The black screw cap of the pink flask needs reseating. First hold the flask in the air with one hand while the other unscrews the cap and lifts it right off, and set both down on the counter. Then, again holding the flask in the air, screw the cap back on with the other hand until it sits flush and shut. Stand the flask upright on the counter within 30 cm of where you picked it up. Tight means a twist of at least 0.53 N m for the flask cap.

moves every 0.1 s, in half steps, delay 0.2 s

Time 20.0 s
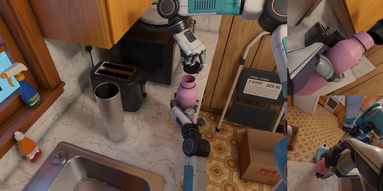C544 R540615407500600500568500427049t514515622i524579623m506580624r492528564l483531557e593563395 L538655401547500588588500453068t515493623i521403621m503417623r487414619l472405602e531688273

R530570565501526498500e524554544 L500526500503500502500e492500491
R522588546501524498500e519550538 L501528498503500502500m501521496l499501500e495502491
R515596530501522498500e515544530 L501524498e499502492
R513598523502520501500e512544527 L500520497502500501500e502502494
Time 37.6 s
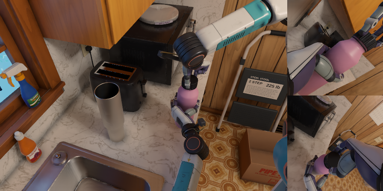C544 R537625397500600501553499585048t507515622i525577623m505578623r492529564l483531556e603556389 L539654400548500588588500452067t514492623i521405622m504415623r487411620l472402600e513675272

R501500498497544500500t520547479i495470492m500467487
R501500498497536500500
R503500500497530500500t524548478 Lt507450481i500520502m501517498r500509500
R503500500500524500500 Lt506454483i500522503r500509500
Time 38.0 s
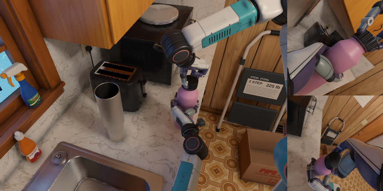C544 R537625397500600500579500561047t503515622i525576623m507579624r492529564l483531556e595554387 L538654400549500587587500451062t514488621i521404621m504417623r487413620l472401600e512674272

R501500498500518500500t525549477m495468488
R501500498500512500500
hold
Rt526549476
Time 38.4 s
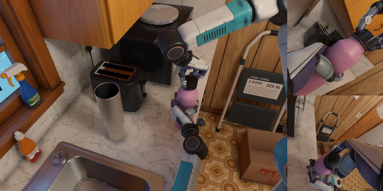C544 R537625397500600500586500550047t502515621i525576623m509578623r492529564l483531556e593554386 L539654400549500587587500451064t515488622i521401620m504417624r487414620l472401600e512674272

hold
Rt524547481i496474493m498472490
R502500501500502500500t511520497i498489499m499488497r500500499
R502500501500500500500t499500500i499500500m500501500r500501500l500501500
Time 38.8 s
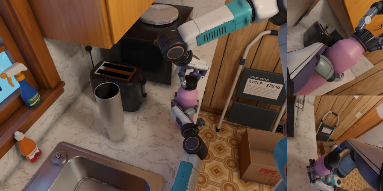C544 R537625397499600500586500550047t504515622i524576623m508578623r492529564l483531556e592554386 L539654400549500587587500451065t515489622i521401620m504417624r487414620l472401600e512674272

R501500498500498500500t499500500i500501500r499500500l499500500
R501500498501494498500t500500499m500501500r499500500l500499500 Lt505451481i500524503m500515497r500507500l499500500
R501500498501492498500t501500500i500501500m500501500r500499500l500499500 Li500523503
R501500498500492500500t501499500i500502500m500502500l501500500
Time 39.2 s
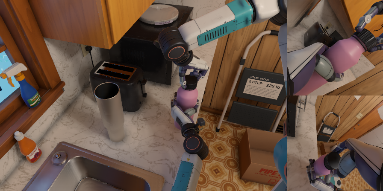C544 R537625397499600500585501553052t502512622i524578623m508579624r492529564l482531556e593554386 L538654400548500588588500452065t516489622i521401620m504417624r487414620l472401600e512674272

R500500500500492500500t503496500i499505500m499506500r500500503l501500502
R500498500500492500500t509495500i499508500m499508500r500501505l500501509
R501494498500490500500t510495500i499509499m499509499r500501506l500500506 L500508500
R501486498500486500500t508495500i500509499m499509499l500501509 L500522500
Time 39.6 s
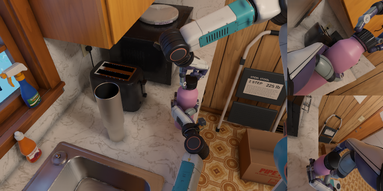C544 R537625397500600500581500558058t504510621i524581623m508583624r492529566l482530557e594554386 L538654400547500588588500453065t516489622i521401620m503417623r487414620l471401600e513674272

R503478500500478500500t504494500i500509498m499510499r499501503l500501506e523504506 L503530500
R506472502500472500500t502494501i500509499m499509500r499501503 L501532498
R514474508500468500500t502496500i500505499m500505500r499501503l500502504 L503530500e513516493
R518478512500466500500t501498500i500501500m500501500r500501503l501501502 L500524500t504451481m501515497r501507500l501499500e509510495
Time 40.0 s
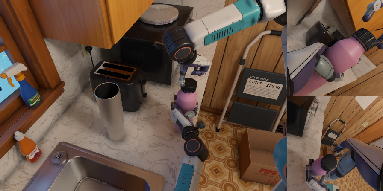C544 R537622397500600500572500569076t513503622i524593622m506595623r492530572l482531566e596554387 L539659401547500588588500453065t516489622i521401620m503417623r487414620l471401600e515677271

R523480516500464500500m500498500r500501503l501501502 L503518500e508508496
R527482521500464500500 L500514500e507506498
R528484522500466500500m500498500r500500502l500500502 L500510500l500502501e505506497
R528486520500468500500e558522510 L501510498e504506498
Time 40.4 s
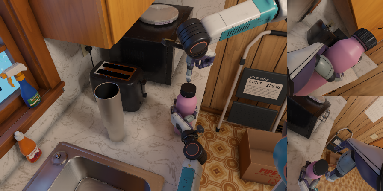C544 R541617400500600500551500586081t515500622i524595622m506597623r491532576l482532569e607557390 L539665401547500588588500453065t516489622i521401620m504417623r487414620l472400599e518680270

R522488515500474500500m500499500e547510499 L501506498e501502498
R514490508502482501500e532502495
R506496505 L500502500
R503498502501498498500 Lt503451481l499499500
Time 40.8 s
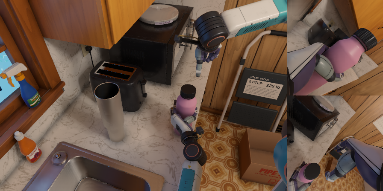C544 R547614404500600500531500595081t515500622i524595622m506596623r491532578l481532570e619561392 L539667401547500588588500453065t516489622i522401620m504417623r488414620l472402600e519681270

hold
R501498498500500500500
Ll500502501
Lt502457486i499519503m501512498r500506500
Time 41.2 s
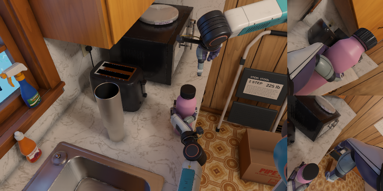C544 R547614405500600500529500596081t515500622i524595622m506596623r491532578l481532570e621561392 L538667401547500588588500453065t516489622i522401620m504417623r488414620l471400599e519681270

R506500502 Lt500481497i500508502m500505499r500503500l500501500
R512500507 Lt500501500i500499500m499500500r500499500l500499499
R518500509 Lm499500500l500498499
R518500509e521500493 Lt500501500i500499500m500499500r500499500l500499500
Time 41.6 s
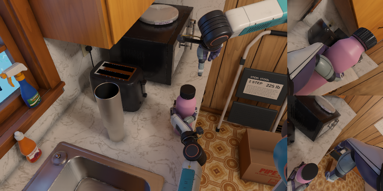C544 R548614405500600500529500596081t515500622i524595622m506596623r491532578l481532570e622561392 L538667401547500588588500453066t517489622i521401620m504416623r488413620l471402600e519681270

R517498508e518494487 Lr500499500
R516498505e517494488 Lt499500500i500499500m501498500r500498500l500499499
R516500505e518500494 Lt499505500i500498499m500493500r500493500
R517500508 Lt499512500m500487500r500491500l500498499
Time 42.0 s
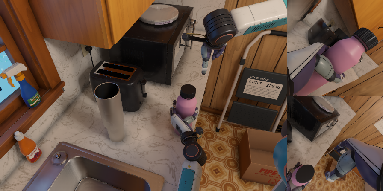C544 R552614407500600500529500596081t515500622i524595622m506596623r491532578l481532570e626562391 L538667401547501588588500453072t517493622i522398620m504415623r488412620l471400599e519681270

R517498508 Lt498517499i499499499m500485499r500489500
R515498507 Lt499516499m500486499r500489500
R513498506 Lt500507500r500493500
R512500507e512496492 L501500498m500496500r500496499
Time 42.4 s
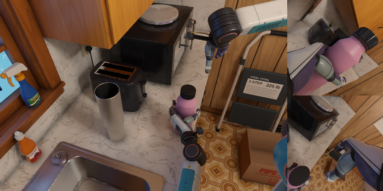C544 R555614409500600500529500596081t515500622i524595622m506596623r491532578l481532570e630563391 L538667401547501588588500453093t515507622i521396619m504401623r487401620l471398598e519681270

R511500506e512488484 L494500488i500501500
R512498504e511490486 L485498470t500498500e501514470
R510498503e510496490 L476498453r500499500e495516452
R510498503 L469500442e479506440
